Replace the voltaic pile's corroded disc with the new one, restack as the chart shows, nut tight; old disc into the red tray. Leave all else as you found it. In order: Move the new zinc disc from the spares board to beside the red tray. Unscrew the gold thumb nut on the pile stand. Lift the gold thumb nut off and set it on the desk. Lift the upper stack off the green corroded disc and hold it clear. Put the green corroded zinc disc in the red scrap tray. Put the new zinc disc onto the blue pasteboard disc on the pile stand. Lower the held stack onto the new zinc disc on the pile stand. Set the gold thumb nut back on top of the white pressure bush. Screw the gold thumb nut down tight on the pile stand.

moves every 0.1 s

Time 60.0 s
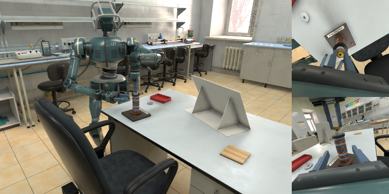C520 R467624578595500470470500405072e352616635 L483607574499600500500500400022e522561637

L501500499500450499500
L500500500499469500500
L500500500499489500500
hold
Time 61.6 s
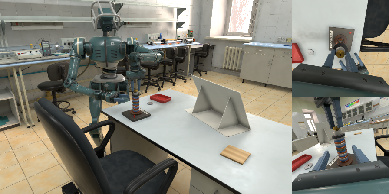C520 R467624578595500470470500405072e352616636 L483607574500600500408500461033e522560637

L500500500501554500500
L500500500501555500500e499496498
L500500500500555500500
L501499500500554500500
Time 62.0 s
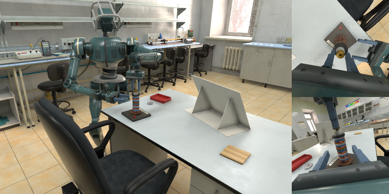C520 R467624578595500470470500405072e352616635 L483608574500600500409500542033e522559637

L500499500500554500500
L499500500501555500500e500495500
L500501500501555500500
L500500500500555500500
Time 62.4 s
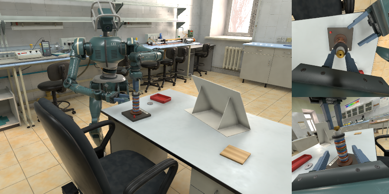C520 R467624578595500470470500405072e352616635 L483607574500600500471500596033e522558637

L500500500500554500500
L500500500500554500500
L500500500501554500500e500497500
L500500500501555500500
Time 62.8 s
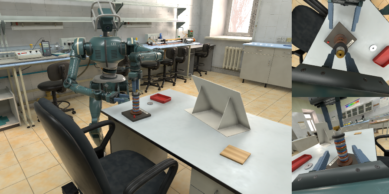C520 R467624578595500470470500405072e352616635 L483607574500600500551500586033e522558637

L500500500500555500500
L500500500500554500500
L500500500500554500500e500496499
L500500500501555500500
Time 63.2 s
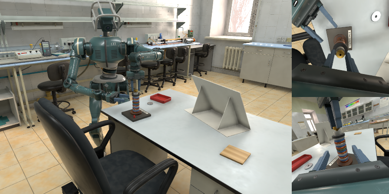C520 R467624578595500470470500405072e352616635 L483607574500600500598500520033e523557637

L500500500501551500467
L500500500500531501500
L500500500500505501500
L500500500500478500500
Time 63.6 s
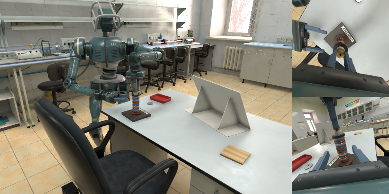C520 R467624578595500470470500405072e352616635 L483607574500600500597500474023e523557637

L500500500500457500500
L500500500500448500500e500499500
L500500500500447499500
L500500500499447499500
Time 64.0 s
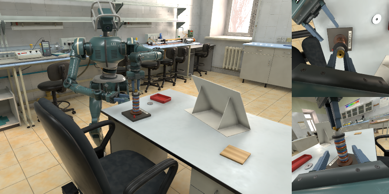C520 R467624578595500470470500405072e352616635 L483607574499600500589500545022e522557637

L500500500500447499500
L500500500500447500500e500500500
L500500500499447500500
L500500500500447500500
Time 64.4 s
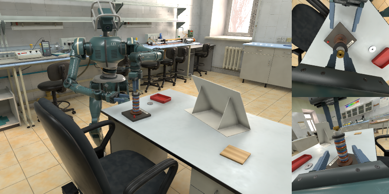C520 R467624578595500470470500405072e352616635 L483607574500600500529500596022e522558637

L500500500500447500500
L500500500499447499500e501499501
L500500500500447499500
L500500499500447500500
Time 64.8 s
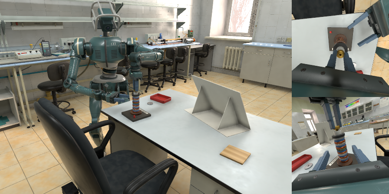C520 R467624578595500470470500405072e352616635 L483607574500600501450499587022e522559637

L500500499499447500500
L500500499499447500500e501499501
L500500499499447500500
L500500499499447499500
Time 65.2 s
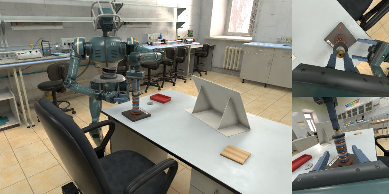C520 R467624578595500470470500405072e352616635 L483607574499600500403499523022e522559637

L500500499499447499500
L500500499499447499500
L500500499499447499500e500499500
L500500499500447500500
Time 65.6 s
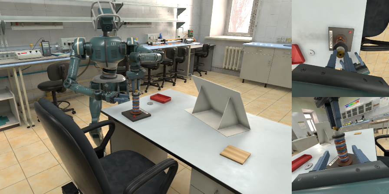C520 R467624578595500470470500405072e352616635 L483607574500600500416500445022e522560637

L500500499500447500500
L500500499499447499500
L500500499499447499500e500500500
L500500499499447500500
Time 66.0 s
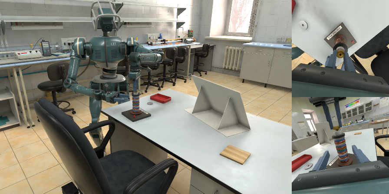C520 R467624578595500470470500405072e352616635 L483607574500600500482500402022e522561637

L500500499499447500500
L500500499499447500500
L500500499499451500500e500501500
L500500500499470499500
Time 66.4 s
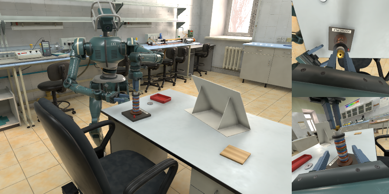C520 R467624578595500470470500405072e352616635 L483607574499600501550501413022e522562637

L500500500499489499500
hold
L500500500500500500500
hold
hold
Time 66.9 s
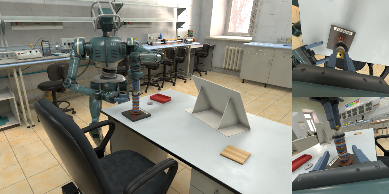C520 R467624578595500470470500405072e352616635 L483607574500600500565501424022e522562637

L500500500500503500511
L500500500500509500500
L500500500500527500500
L500500500500546500500
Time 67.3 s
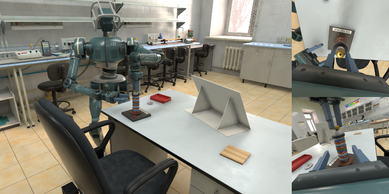C520 R467624578595500470470500405072e352616635 L483607574500600500548500412033e522562637

L500500500500553500500
L500500500500554500500e501495500
L500500500500555500500
L501499499500555500500
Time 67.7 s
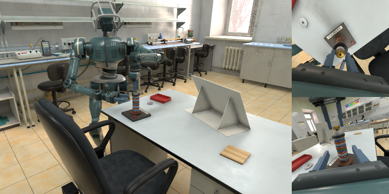C520 R467624578595500470470500405072e352616635 L483607574500600500468500405033e522561637

L500500500501555500500
L500500500501554500500e500497500
L500500500500554500500
L500500500500554500500
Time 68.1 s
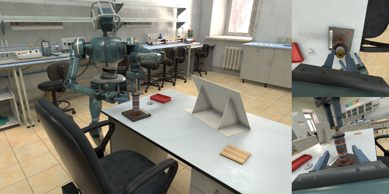C520 R467624578595500470470500405072e352616635 L483607574500600500408500460033e522560637

L500500500501555500500
L500500500501555500500e501496501
L500500500500555500500
L500500500500554500500
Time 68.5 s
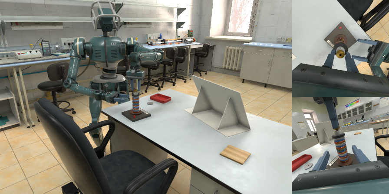C520 R467624578595500470470500405072e352616635 L483607574500600500409500542033e522559637

L500500500500554500500
L500500500500555500500e500495499
L500500500501555500500
L500500500501554500500
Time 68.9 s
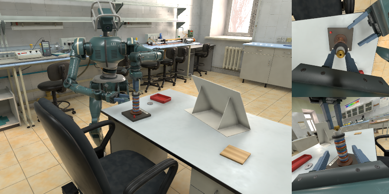C520 R467624578595500470470500405072e352616635 L483607574500600500471500596033e522558637

L500500500500554500500
L500500500500555500500
L500500500500555500500
L500500500500554500500e500495499
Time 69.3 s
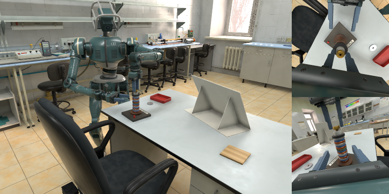C520 R467624578595500470470500405072e352616635 L483607574500600500552500586033e522558637

L500500500501554500500
L500500500501554500500
L500500500500555501500
L500500500500551501467
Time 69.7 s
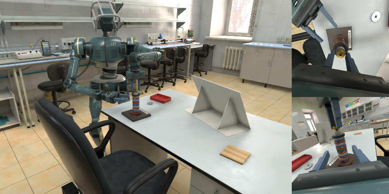C520 R467624578595500470470500405072e352616635 L483607574500600500598500519033e522557637

L500500500500530500500
L500500500500505500500
L500500500500478500500e501497501
R501500500 L500500500500458500500
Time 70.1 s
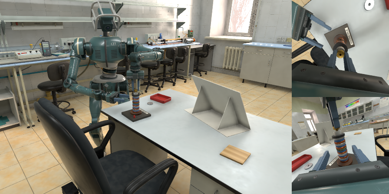C520 R467624578595500470470500405072e352616635 L483607574500600500600500508022e522557637

R509502497 L500500500500450500500
R518504494 L500500500500448499500
R526502492 L500500500499448499500
R529501491 L500500500499448499500e500500500
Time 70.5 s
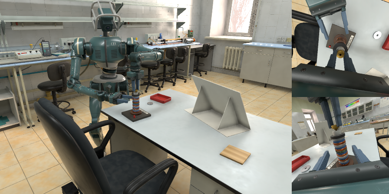C520 R474625576595500470470500405072e360616635 L483607574500600500565500576022e522558637

R529500491 L500500500500448500500
R527500492 L500500500500448500500
R520500494 L500500500500448500500e500500500
R513500496 L500500500499448500500
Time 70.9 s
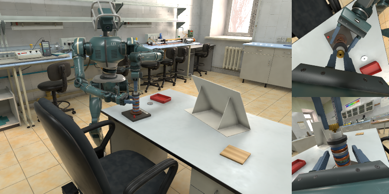C520 R486625573595500470470500405072e374613634 L483607574500600500491499600022e522558637

R506500497 L500500500499449499500
R502500499500500500460 L500500499500449500500e499500499
R499500500500500500460 L500500499499448500500
R499500500500500500460 L500500499499448499500
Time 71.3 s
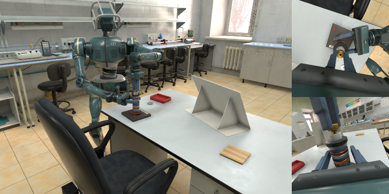C520 R487625572595500470470500405058e376612633 L483607574500600500423499564022e522559637

R500501500500500500460 L500500499500448500500
R500500500500500500460 L500500499499448500500e501499501
R500501500501500500490 L500499499499448499500
R500501500501500500490 L500498499499448499500
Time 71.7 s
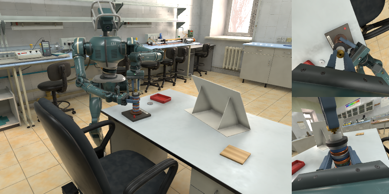C520 R487625572595500470470500405045e376612634 L483607574499600501401499489022e522559637

R500501500500500500490 L500497499499448499500
L500497500500452500500
L500499500500470500500
hold
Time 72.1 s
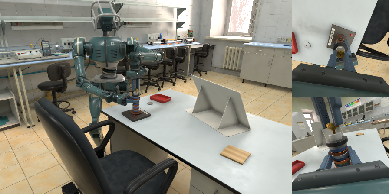C520 R487625572595500470470500405045e376612634 L483606574500600500426500433022e522560637

hold
hold
hold
hold
L505493501500502500500e504494503
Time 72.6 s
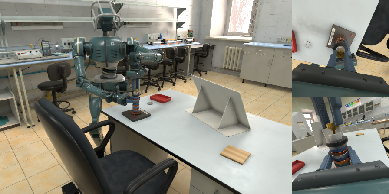C520 R487625572595500470470500405045e376612634 L483606574500600500428500431022e522560637

L511487504500505500500e508492506
L521490509500510500500e515494513
L530497512500514500500
L536501515501517501500
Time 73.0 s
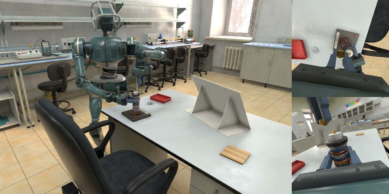C520 R487625572595500470470500405045e376612634 L494602578500600500417500444022e528558642

L537504516501519500500
L534509514500519500500
R500500500 L529516512500519500500
R500495500 L524526510501519500500
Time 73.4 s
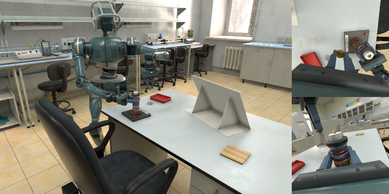C520 R487625572595500470470500405045e376612634 L508608584500600500404500471022e536560652

R500489500 L520532508501519500500
R501480500 L519536508500519500500
R501473500 L518537508499519500500
R500470501 L518537508500519500500e505508511
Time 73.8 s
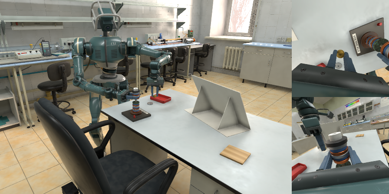C520 R487617572595500470470500405045e372610630 L516624588500600500400500500022e539565658

R500468501 L517537508500519500500e504507509
R500469500 L517538508500519500500
R500473500 L516538507500518500500
R500481501500499500500 L512538505500513500500
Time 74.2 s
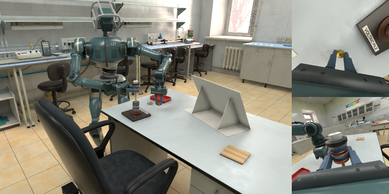C520 R487605572595500470470500405045e367602621 L524641591500600501404499528022e540569662

R500488501 L507536504499508500500
R499494500 L503526502
R500497500 L501514500
L500506500
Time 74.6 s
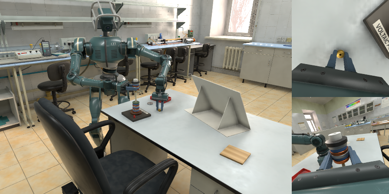C520 R487603572596500470470500404045e366599619 L525651591500600500405500532022e539573662

hold
hold
L499501500501500500514
hold
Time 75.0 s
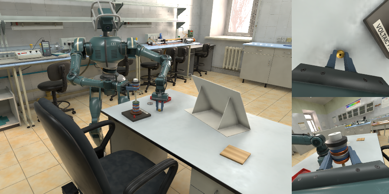C520 R487603572596500470470500404045e366599619 L525652591500600500405500532028e539574662

L500501501500500500500
hold
R499498500 L500498500
R496497499 L499492500
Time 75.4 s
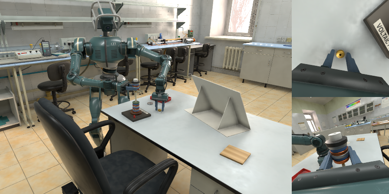C520 R487602572596500470470500404045e366599619 L525651591500600500405500532036e539574662

R492496499 L499483499
R487496498 L495472498497501501500
R481498496 L488464497494503502536e508485508
R475498494 L479462493490505504500e508485509
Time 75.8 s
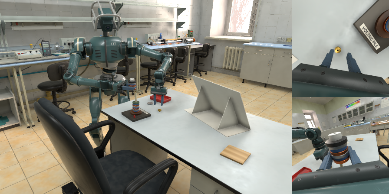C520 R480602571596500470470500404045e361598618 L521638590498600493406500535046e541569664

R471499493 L471466491487506506500
R470499493 L469470491486507506500
R471499494 L469473490486507506500
R475499494 L469476490486507507500
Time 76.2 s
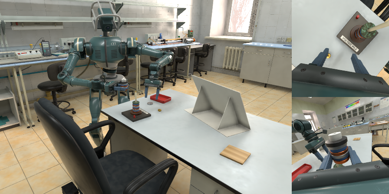C520 R467602567595500470470500405045e349598619 L508625585487595473411501545072e544566669

R481499496 L469481491487507508500
R488499497 L468484491487507509500
R492499498 L469486491486507509500
L471489492488506508500
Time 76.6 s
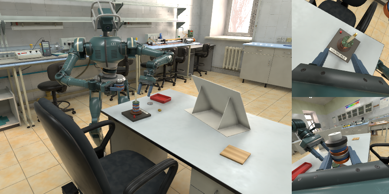C520 R462602566596500470470500404045e344599620 L494618581472586456416500554072e545566671

R499499500 L475491493490505507500
L482494496493504505500
L490497498496502503500
hold
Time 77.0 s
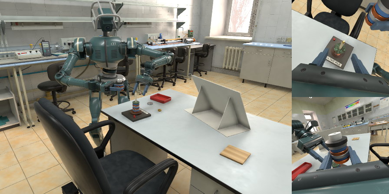C520 R462602566596500470470500404045e344599620 L487616579465579450418500558072e545568672

L499500500
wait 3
L497506496499500500491
L494513491
L492519488e493506486
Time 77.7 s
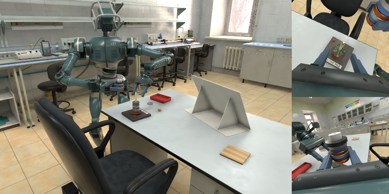C520 R462602566596500470470500404045e344599620 L486619577465579450418500558063e544570670

L490521486500501500500
L492517488
L494513492
L497507496
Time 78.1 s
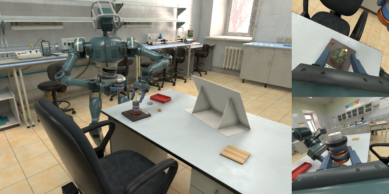C520 R462602566596500470470500404045e344599620 L482626572464579450419500558063e540573664

L499503498500500500460
L500501499500500500460
L499501500500500500460
L499500500500499500460
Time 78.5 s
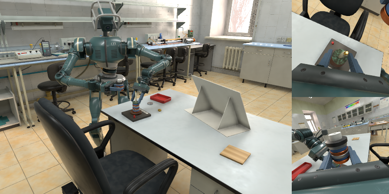C520 R462602566596500470470500404045e344599620 L482627572464579450419500558045e540573663

L500500500500500500460
L500500501500500500490
L500500501500500500490
L500500500500500500490
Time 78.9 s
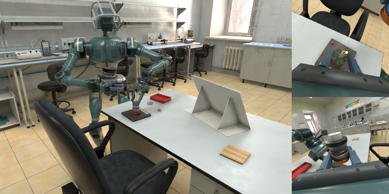C520 R462602566596500470470500404045e344599620 L482627572464579450419500558045e540573663

L500500500
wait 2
L500492500
L500482500
L500469500
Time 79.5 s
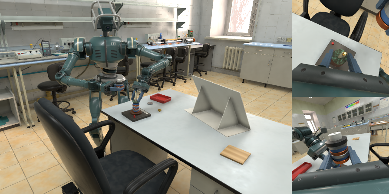C520 R462602566596500470470500404045e344599620 L482624572464579450419500558045e540572663

L500460500
L500458501
L501460502
L505470509500502500500
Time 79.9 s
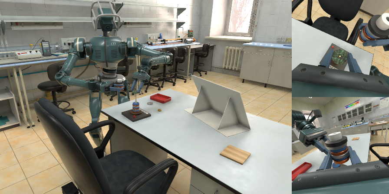C520 R462602566596500470470500404045e344599620 L482606572464579450419500558045e542567663

L511481518500503500500
L519490530500505500500
L525495539500506500500
L527498544500507500500
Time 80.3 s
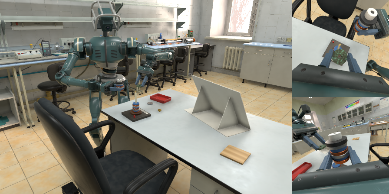C520 R462602566596500470470500404045e344599620 L490601584461579453423500563045e547563677

L527499545500507500500
L527503545500507500500
L527508545500508501500
L527514544501508501500
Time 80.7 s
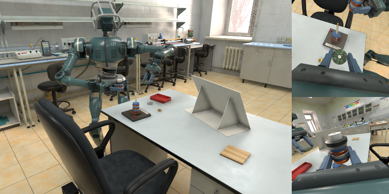C520 R462602566596500470470500404045e344599620 L502602604456579457430500572045e550555699

L526518542501507500500
L525523540500506500500e495486536
L524527539500506500500
L523530537500506500500
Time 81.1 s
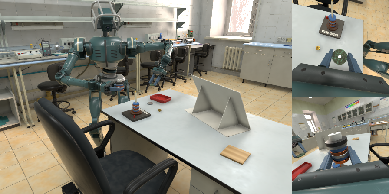C520 R462602566596500470470500404045e344599620 L513612622452579461438500578045e548548716

L522533535500506500500
L522533535500506500500
L522532534500505500500
L520531532500505500500
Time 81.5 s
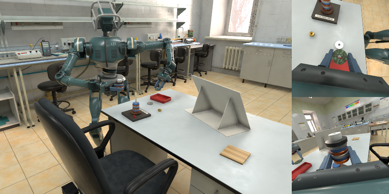C520 R462602566596500470470500404045e344599620 L523627638449578466444500583045e546546722

L518528529500505499500
L512519520500504499500
L507510512
L503504505
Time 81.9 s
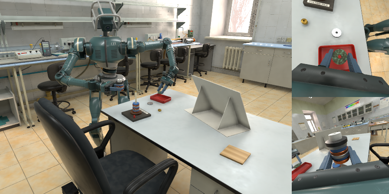C520 R462602566596500470470500404045e344599620 L529636647447579468449500586045e546546723

L501501502
hold
hold
hold
L499506500
